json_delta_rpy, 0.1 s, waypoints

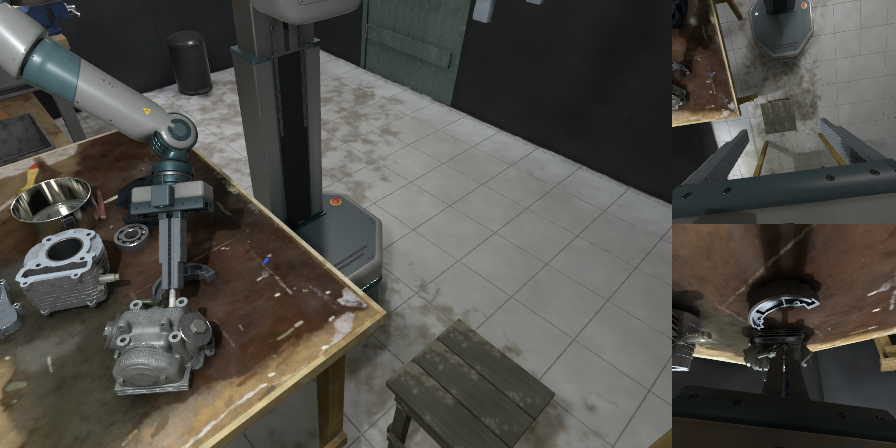R 429 -608 74, 64 -46 -61, 67 73 15, 5. L 616 -73 455, 0 0 -100, 0 100 0, 128. Camera 968 -717 633, -56 49 -67, 65 76 1

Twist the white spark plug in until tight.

{"right": {"position": {"x": 0.5, "y": -0.4, "z": 1.4}, "rotation": {"roll": -19.1, "pitch": 18.5, "yaw": 17.3}, "grip": 0.07}, "left": {"position": {"x": -0.1, "y": -0.2, "z": 0.0}, "rotation": {"roll": -0.1, "pitch": -0.1, "yaw": 0.0}}}
